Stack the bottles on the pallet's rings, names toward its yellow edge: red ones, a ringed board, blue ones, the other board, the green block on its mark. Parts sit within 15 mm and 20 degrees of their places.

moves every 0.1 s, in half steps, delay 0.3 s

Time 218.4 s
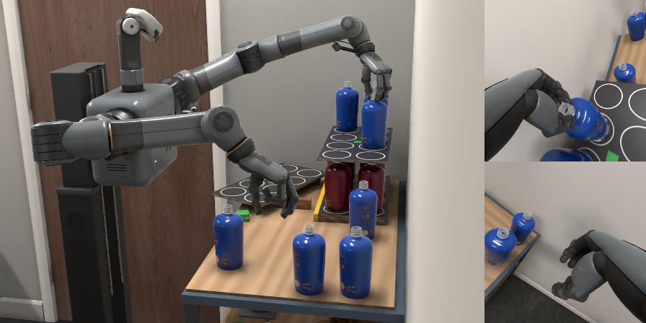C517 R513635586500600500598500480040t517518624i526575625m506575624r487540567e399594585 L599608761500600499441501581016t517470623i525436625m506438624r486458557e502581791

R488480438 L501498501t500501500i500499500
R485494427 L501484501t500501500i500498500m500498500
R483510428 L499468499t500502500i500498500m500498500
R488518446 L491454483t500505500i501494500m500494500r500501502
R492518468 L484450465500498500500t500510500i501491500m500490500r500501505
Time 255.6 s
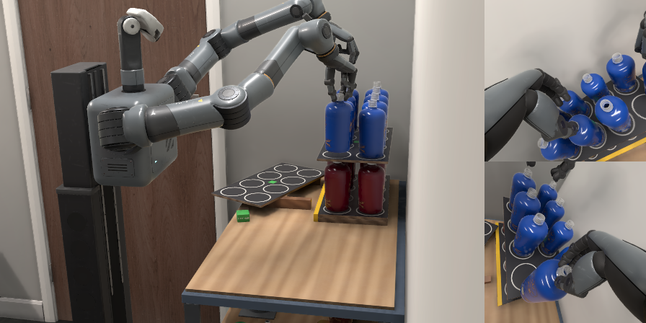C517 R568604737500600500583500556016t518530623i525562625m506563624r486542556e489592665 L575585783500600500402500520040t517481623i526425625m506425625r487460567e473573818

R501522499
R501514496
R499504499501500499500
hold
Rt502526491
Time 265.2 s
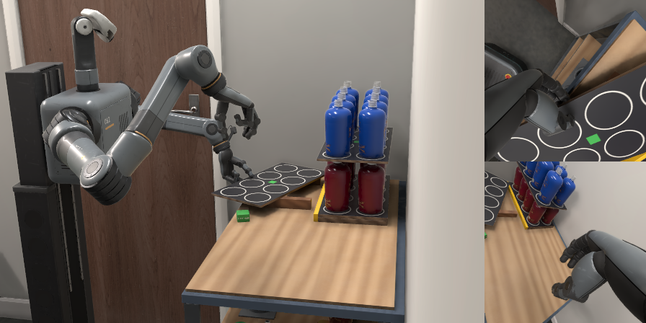C517 R493610657500600500592500540041t517518624i526575625m506575625r487540567e420620600 L500691812582540458535408482015t517468623i525436624m506435624r487460566e386634838

Lt500501501i500502500m500502500
Lt500496501i499506500m500506500
Lt500495500
Lt500494500i499506500m500506500
Lt500494499i500502499m500501499
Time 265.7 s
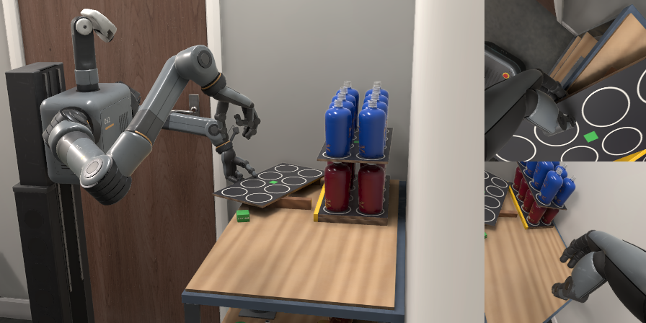C517 R493610657500600500592500540041t517518624i526575625m506575625r487540567e420620600 L502691811582539458535408481015t517470624i525438625m506437625r487460566e386634839

Lt500495500i500501499
Lt501490497i499507498m500506498r500500499
Lt502479491i499515495m500513494r500500497
Lt504468483i498521491m500519490
L499498501497500494500t505468483r500500497
L497496500493500487500i498520492m500518491r500500497
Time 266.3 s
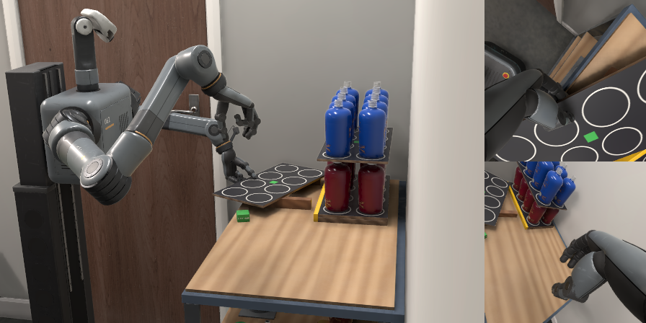C517 R493610657500600500592500540041t517518624i526575625m506575625r487540567e420620600 L502691811582539458535408481004t517463624i524442625m506442625r487460566e386634838

L496496499490502482500r500500497
L496494499488502478500r500500497
L497494500488500475500t505468483r500500497
L497494500487500473500
L497496500487500473500i499517492m500515492r500499498
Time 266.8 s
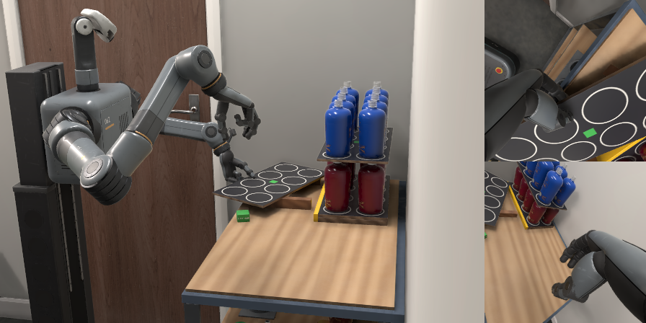C517 R493610657500600500592500540041t517518624i526575625m506575625r487540567e420620600 L501690811586525455522403488002t517463623i524444625m506444624r487460561e379639835

L497494500487500473500
L496490499485500475500t506465482m500513493r500499499
L496486499485500475500
L496482499487500473500i499514494m500512494r500499499
L496480499487500473500
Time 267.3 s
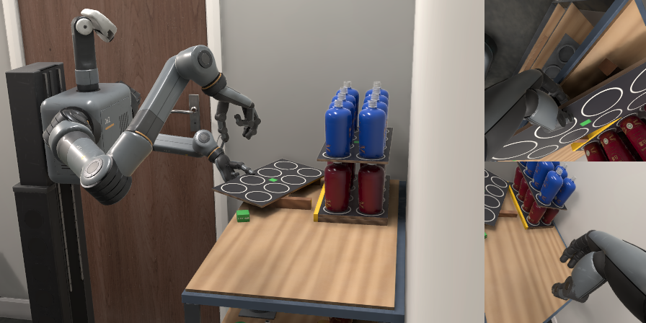C517 R493610657500600500592500540041t517518624i526575625m506575625r487540567e420620600 L500688812589499454499400500002t516464623i524446624m506446623r487459558e370652823

L496480499487500476500
L494482500488500478500
L497488500493500485500
hold
hold
